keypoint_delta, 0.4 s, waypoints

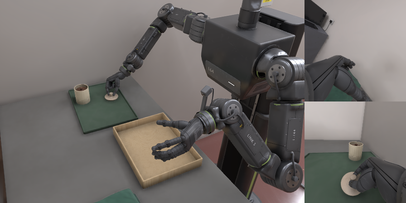R -195 725 1104, -8 81 -58, -100 -4 9, 3, tips 13 29 104, 13 53 105, 5 37 54, -8 34 48, -18 33 44. L 20 460 506, -97 19 12, 12 -5 99, 81, tips 13 10 103, 18 -89 104, 3 -89 105, -11 -90 102, -24 -88 86. Base. Camera 758, 1 57 82, 100 -1 0

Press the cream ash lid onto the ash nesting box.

R483437495486499501496499503t501514496i502486495m500500499r499501499l500501499 L500500500501500500501500500 B500500500
